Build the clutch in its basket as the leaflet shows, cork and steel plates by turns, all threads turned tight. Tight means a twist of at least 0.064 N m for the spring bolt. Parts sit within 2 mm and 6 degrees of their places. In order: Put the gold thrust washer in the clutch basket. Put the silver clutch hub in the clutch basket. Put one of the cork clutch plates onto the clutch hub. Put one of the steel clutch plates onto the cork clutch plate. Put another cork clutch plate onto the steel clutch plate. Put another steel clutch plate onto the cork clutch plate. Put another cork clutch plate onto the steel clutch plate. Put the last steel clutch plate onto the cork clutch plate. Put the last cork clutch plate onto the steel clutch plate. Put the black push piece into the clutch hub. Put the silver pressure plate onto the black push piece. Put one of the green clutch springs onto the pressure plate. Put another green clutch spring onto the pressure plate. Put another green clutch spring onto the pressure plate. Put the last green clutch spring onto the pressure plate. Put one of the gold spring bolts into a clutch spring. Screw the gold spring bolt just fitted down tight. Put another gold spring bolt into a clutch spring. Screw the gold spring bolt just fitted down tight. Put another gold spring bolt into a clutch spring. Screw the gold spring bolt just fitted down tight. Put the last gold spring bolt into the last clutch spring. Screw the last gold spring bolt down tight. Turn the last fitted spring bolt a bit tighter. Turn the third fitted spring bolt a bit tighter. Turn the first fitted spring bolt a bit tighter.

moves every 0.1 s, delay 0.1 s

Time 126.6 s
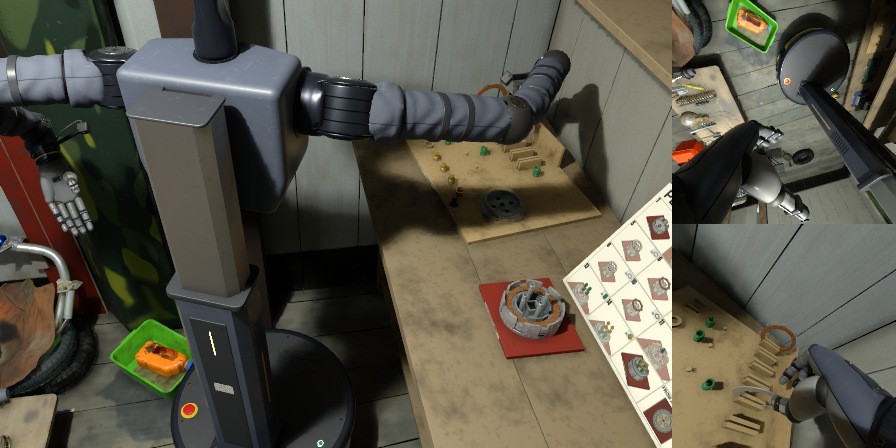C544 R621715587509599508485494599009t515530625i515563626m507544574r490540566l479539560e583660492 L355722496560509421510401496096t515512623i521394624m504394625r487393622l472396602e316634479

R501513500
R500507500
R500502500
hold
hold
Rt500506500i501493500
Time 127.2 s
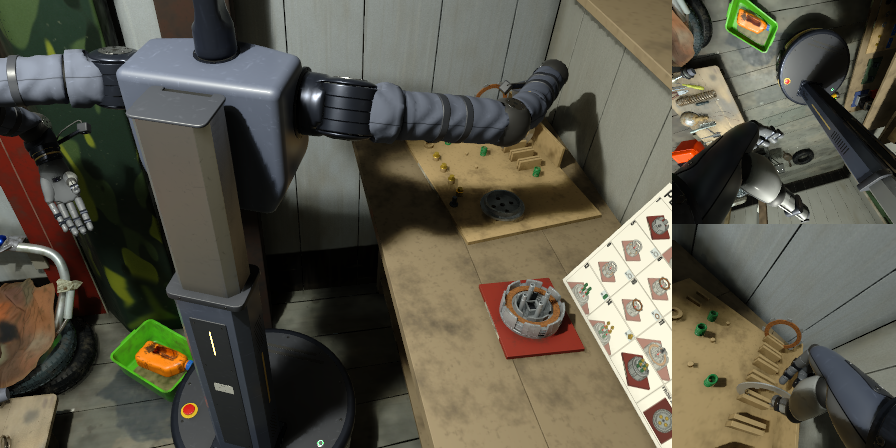C544 R621720587509599508485494599009t515530625i515563626m507544574r490540566l479539560e582662493 L355722496560509421510401496096t515512623i521394624m504394625r487393622l472396602e316634480

hold
Rt500506500i501492500
Rt500506500i501492499
Rt500505500i501494499
Rt500506500
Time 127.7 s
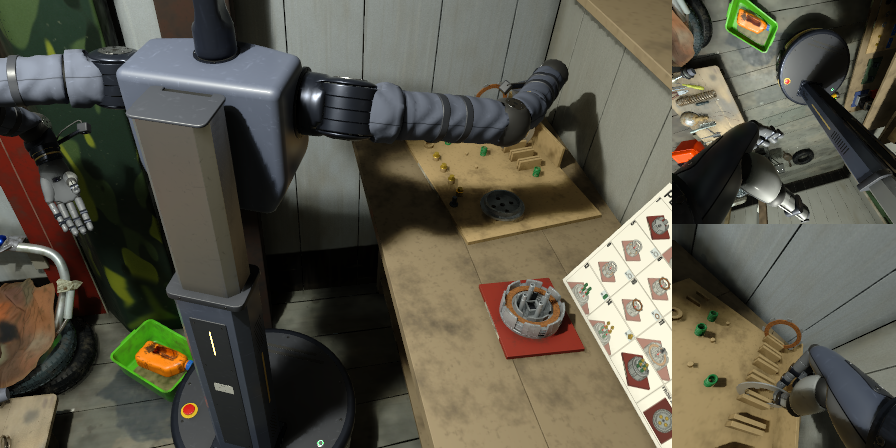C544 R621720587509599508485494599000t515538625i516553626m507544574r490540566l479539560e582662493 L355722496560509421510401496096t515512623i521394624m504394625r487393622l472396602e316634480

Rt501503499i501495499
Rt501508497i502490497m500500499r500500499l500500499
Rt501512495i502485495m500500497r500500497l500500497
Rt501513495l501500497
R500494500m500500497r500500497
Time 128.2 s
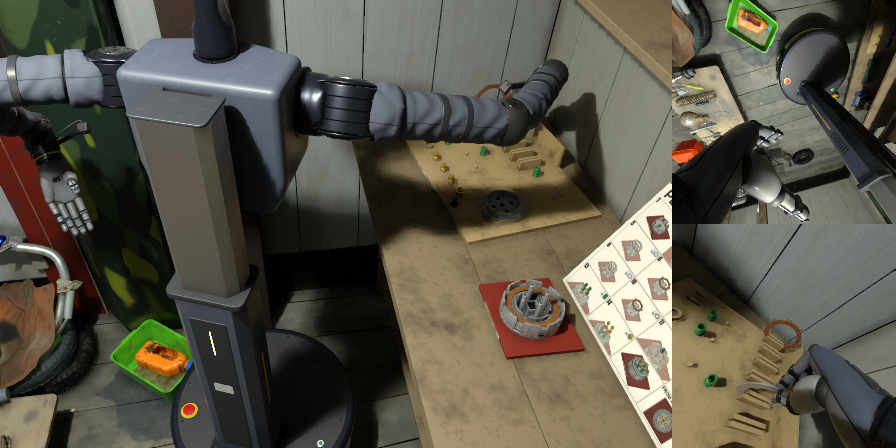C544 R621720587509599508485494599000t515538625i517549625m507544571r490540563l479539557e582662493 L355722496560509421510401496096t515512623i521394624m504394625r487393622l472396602e316634480

R499484500i502489496m500500497r500500497l501501498
R498476499m500500497l500500498
R498474499m500500497r500500497l500500498
R499479500t502514495m500500497l500500498
R499490500m500500497r500501497l500501498
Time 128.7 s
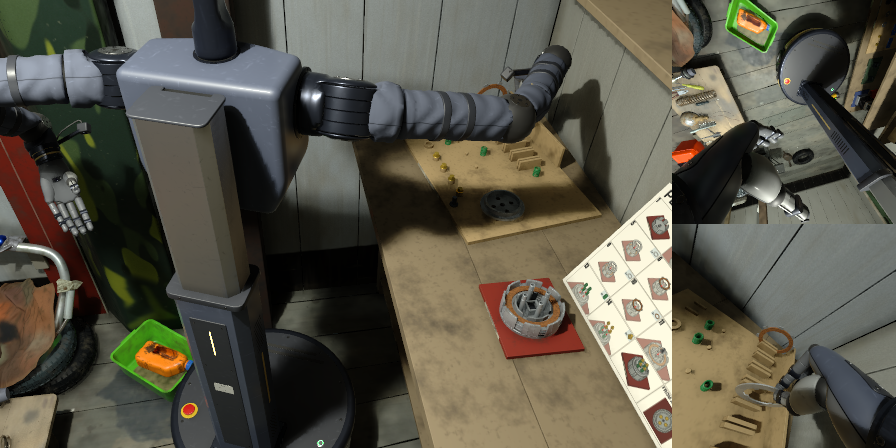C544 R620710587510599508485494599000t515538625i517549625m507544567r490540560l479540554e584659491 L355722496560509421510401496096t515512623i521394624m504394625r487393622l472396602e316634480

hold
Rm500500497r500501498l500501498
hold
R500493500
R500481500m500501499r500501499l500501499
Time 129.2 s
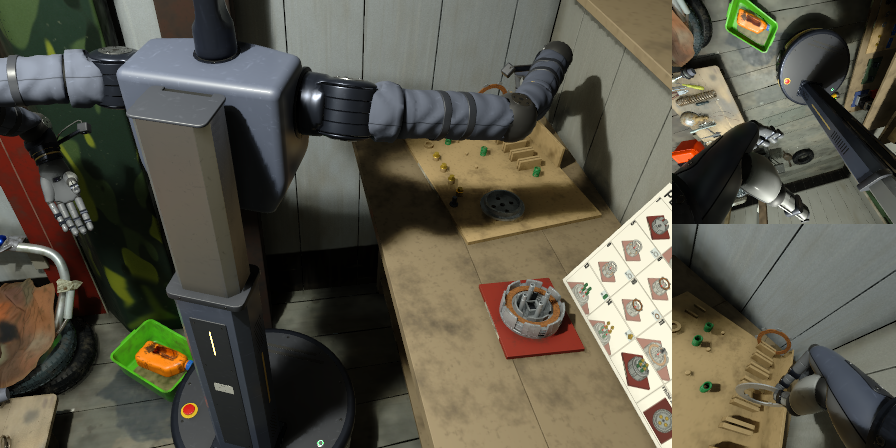C544 R620708587509599508485494599000t515538625i517549625m507544563r490541557l478541551e584658491 L355722496560509421510401496096t515512623i521394624m504394625r487393622l472396602e316634480

R500469499500499500500
R500460499
R499462491497500500500
R496474476492501499500
R495491463487502498500
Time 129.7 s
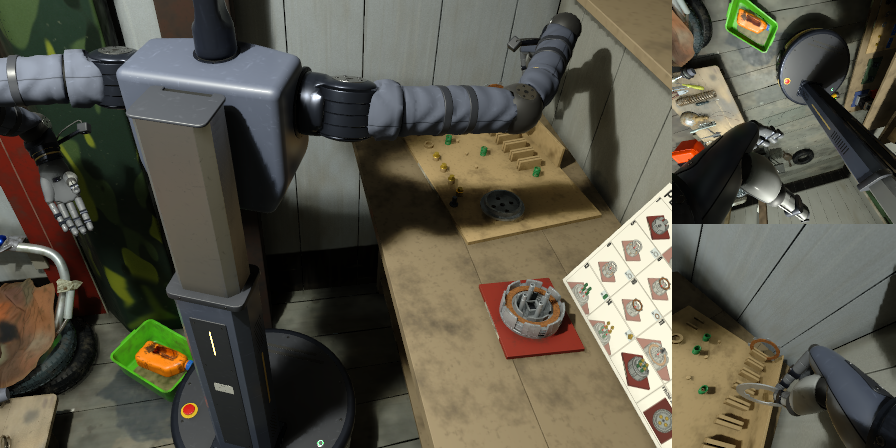C544 R619690582510599502485499599000t515538625i517549625m507545562r490542556l478542551e586651487 L355722496560509421510401497096t515512623i521394624m504394625r487393622l472396602e316634480

R495505456485503498500
R494513453484503498500
R494515453483503498500
R494515454483502498500
R494514454483502498500
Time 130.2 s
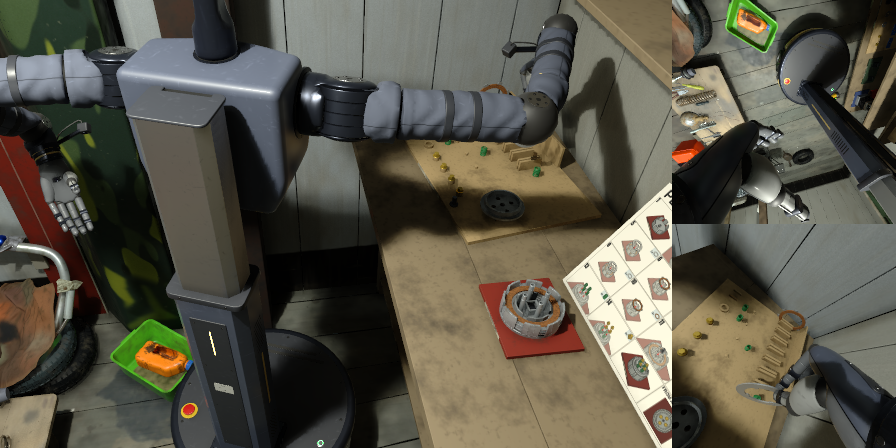C544 R617696555514595472491529595000t515538625i517549625m507545562r490542556l478542551e587647472 L355722496560509421510401496096t515512623i521394624m504394625r487393622l472396602e316634480

R493513453483503498500
R493513453484503498500
R493513453484502498500
R493513453483502498500
R493513453483503498500
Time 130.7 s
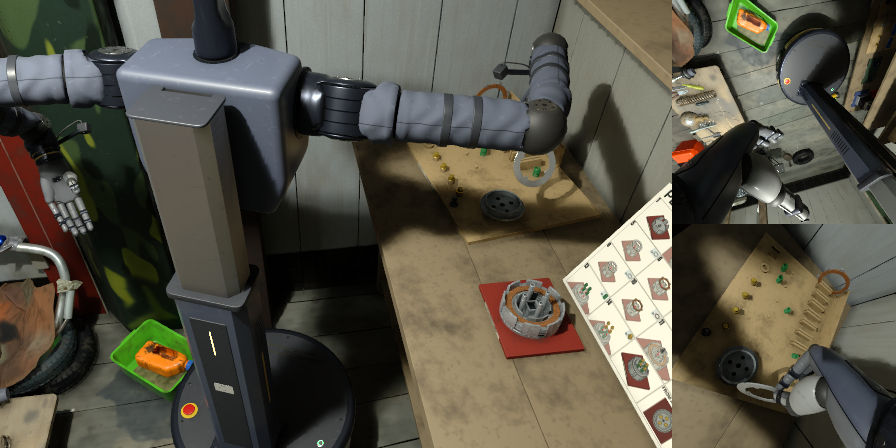C544 R613702530516583446497555583000t515538625i517549625m507545562r490542556l478542551e586644462 L355722496560509421510401496096t515512623i521394624m504394625r487393622l472396602e316634480

R492513453484503498500t503515495i502490496r500501500
R491512452484503498500
R492511452483502498500
R492511452483502498500e497495486
R491511453483503497500e496495485
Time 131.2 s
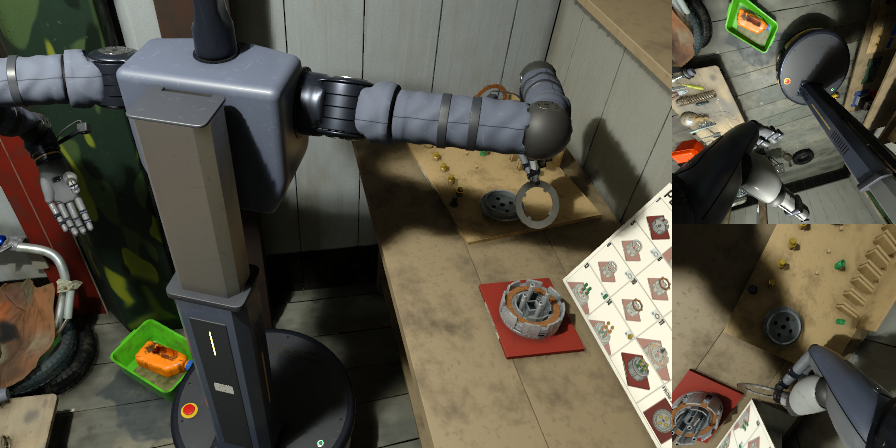C544 R608709499516558420504580559000t515537625i518549625m507545562r490543556l478542551e584638451 L355722496560509421510401496096t515512623i521394624m504394625r487393622l472396602e316634479

R490511453484503497500
R490511452484502498500
R490511451483502498500
R490511452483503497500t503516494i500492497
R490511454484503497500
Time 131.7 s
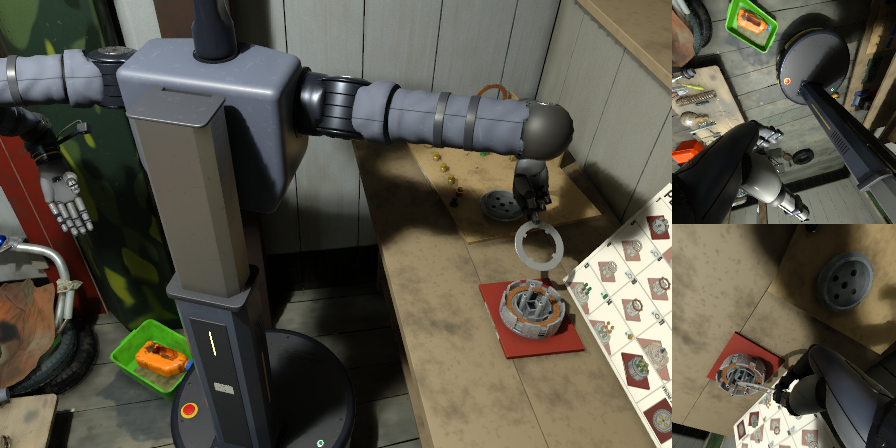C544 R603714472514529405511594531000t515537625i518549625m507545562r490543556l478542551e582634445 L355722496560509421510401496096t515512623i521394624m504394625r487393622l472396602e316634480

R490510455485502498500
R492512463488502498500
R495515478493501499500
R497513491496500500500
R499506497
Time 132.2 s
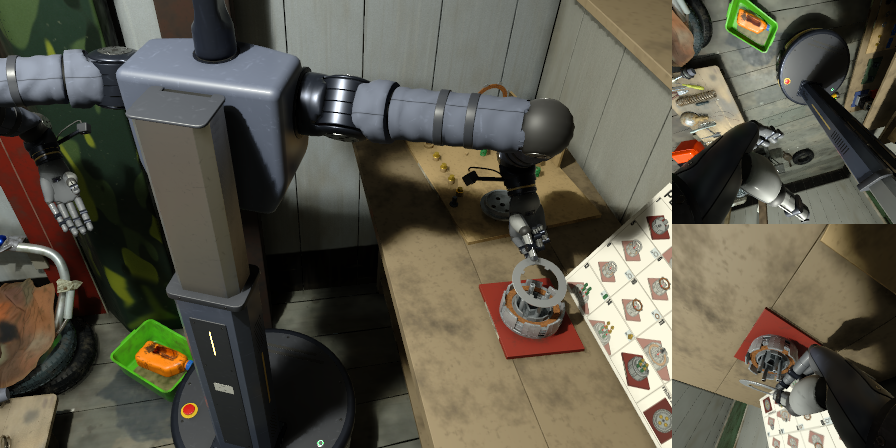C544 R599719455512511401514598513000t515538625i517549625m507545562r490543556l478542551e582633446 L355722496560509421510401496096t515512623i521394624m504394625r487393622l472396602e316634480

hold
R500500500
hold
R500501501499500499500
R500503501497500499500
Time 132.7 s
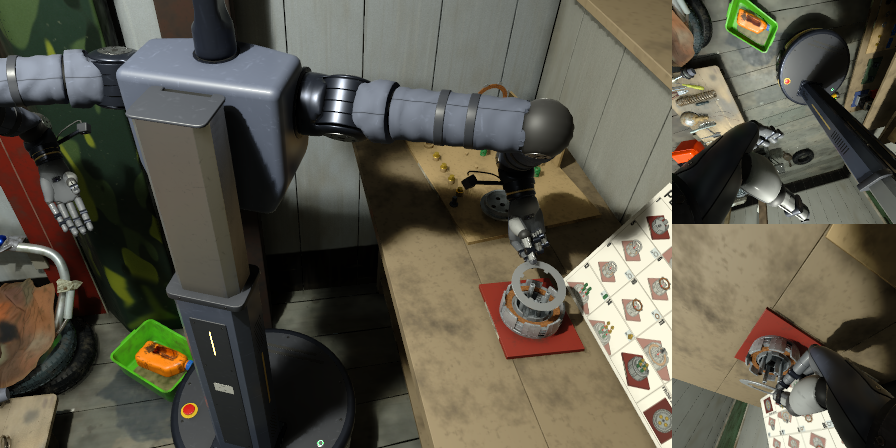C544 R599720455512510401515598512000t515538625i517549625m507545562r490543556l478542551e582634447 L355722496560509421510401496096t515512623i521394624m504394625r487393622l472396602e316634479

R500505500495500499500
R501506500493501498500
R501508500493501498500
R500511500494500499500
R500515500495500499500
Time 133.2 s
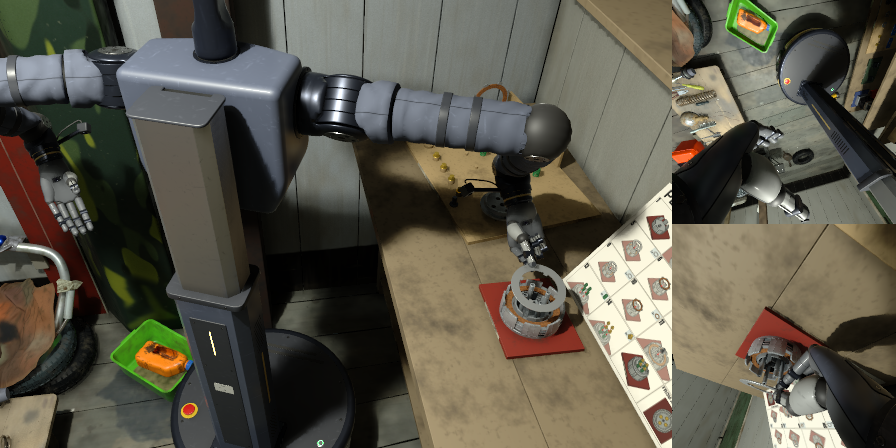C544 R599724455512499401517598501000t515538625i517549625m507545562r490543556l478542551e584639451 L355722496560509421510401496096t515512623i521394624m504394625r487393622l472396602e316634479

R500520500
R500520500
R500516500
R500513500
R500511500
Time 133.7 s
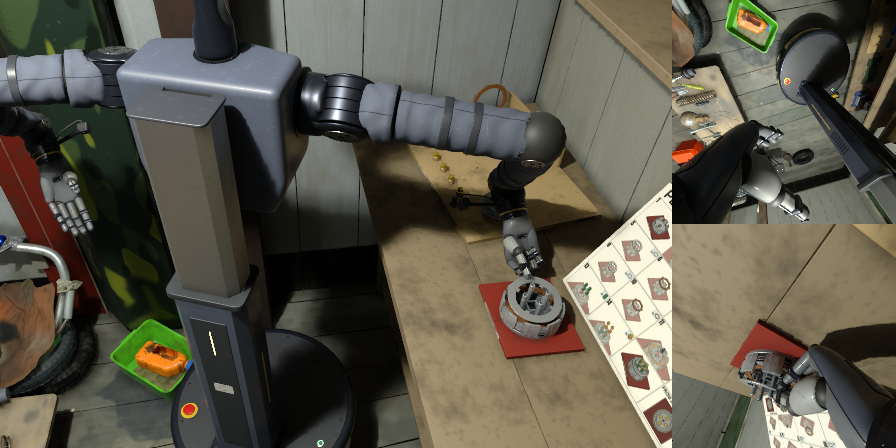C544 R599733455511496401518598498000t515538625i517549625m507545562r490543556l478542551e585647457 L355722496560509421510401496096t515512623i521394624m504394625r487393622l472396602e316634479

R500507500
R500503500
hold
hold
Rt503512496i501494498
Rt501504499i500498500
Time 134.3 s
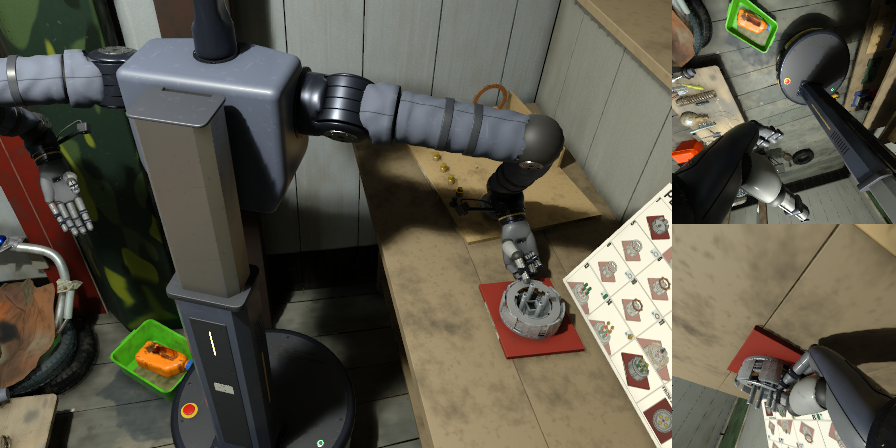C544 R599736455512496401518598498000t515538625i517549625m507545562r490543556l478542551e586649459 L355722496560509421510401496096t515512623i521394624m504394625r487393622l472396602e316634479

Rt500499500i500501500
Rt500498500i500502501
Rt500498499i499504501
Rt500497499i499505501
Rt500493500i498514501m500499505r500499502l501498504
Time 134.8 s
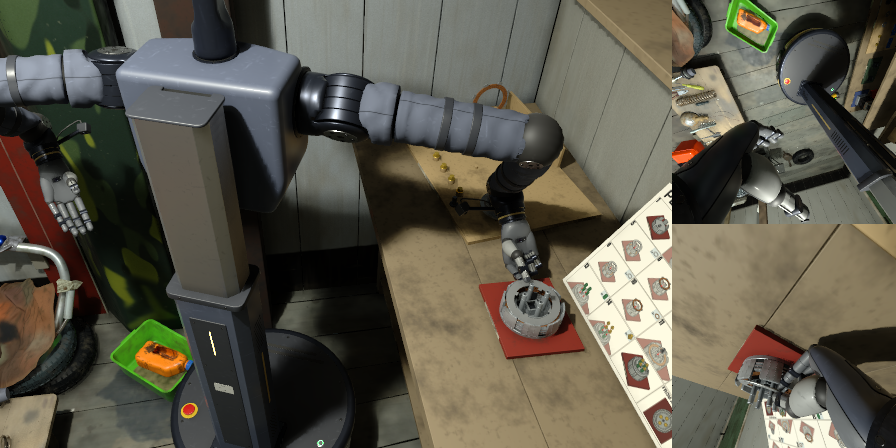C544 R599736455512496401518598498000t515534625i517550625m507545562r490543556l478542551e586649459 L355722496560509421510401496096t515512623i521394624m504394625r487393622l472396602e316634480

Rt500494500i498516501m500498507r500498506l500499503
Rt500499500i497517501m500499507r500498506l501498506
Rt500504500i497519502r500500502l500499503
R502503500i497519503m500501503r500499503l500500503
R502503506t500503500i497521504m500500502r500499503l500500502
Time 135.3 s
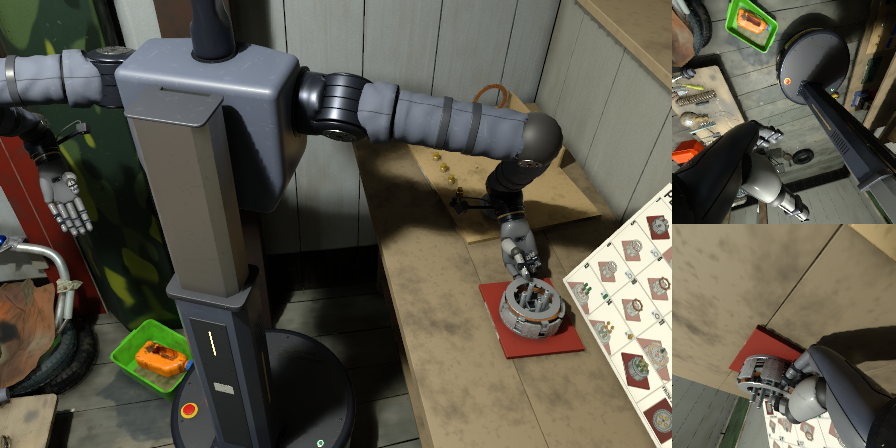C544 R599735455512496401518598498003t515530624i517552622m507544570r490541562l478539556e586648459 L355722496560509421510401497096t515512623i521394624m504394625r487393622l472396602e316634480

R501503512i497522504m500500502
R500499515i497518503m500500502r500500502l501500501
R500492517l501500501
R500484515i497511502
R501478509i499499501
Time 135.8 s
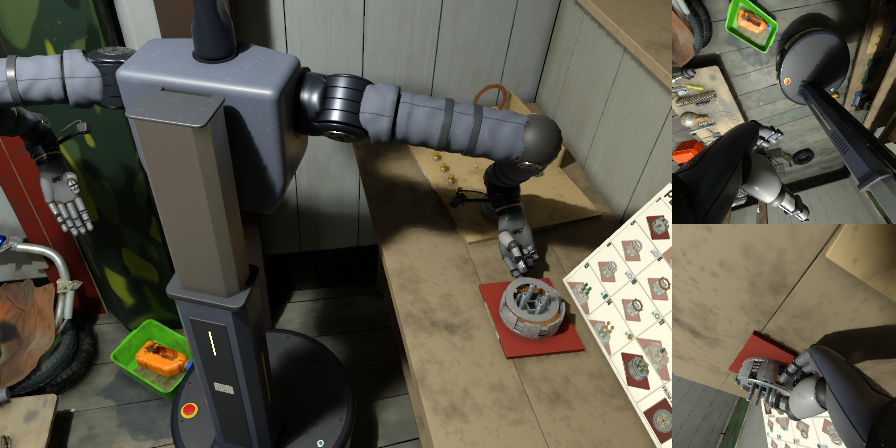C544 R598732462512496401518598498011t515533624i514573626m507544574r490540566l479539559e586649460 L355722496560509421510401496096t515512623i521394624m504394625r487393622l472396602e316634480

R500477505i501489500
R499481503i502487499
R499489503i501491499
R500497501
hold
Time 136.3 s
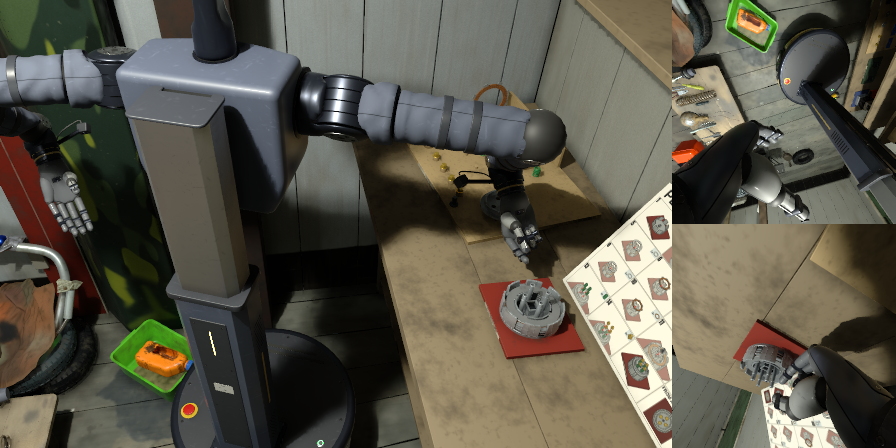C544 R598723465512496401518598498005t515533624i515562626m507544574r490540566l479539559e586646457 L355722496560509421510401496096t515512623i521394624m504394625r487393622l472396602e316634479

hold
R500498512504499500500t500497500i500503500
R499495527508498500500
R499493539511496501500
R500493547514496501500
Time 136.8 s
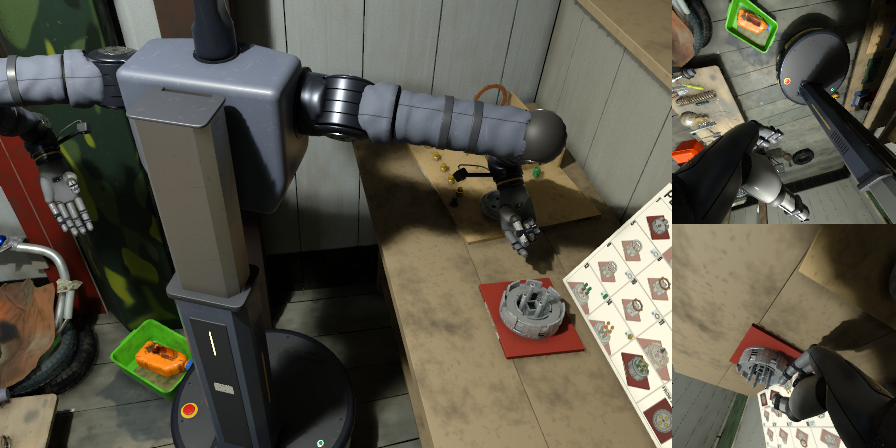C544 R598722473514504401518598507008t515531624i515563626m507544574r490540566l479539559e586646459 L355722496560509421510401496096t515512623i521394624m504394625r487393622l472396602e316634479

R500492551515496500500
R500492551515495500500
R500492551515495501500
R500491551515495501500e502503516
R500491551515495500500
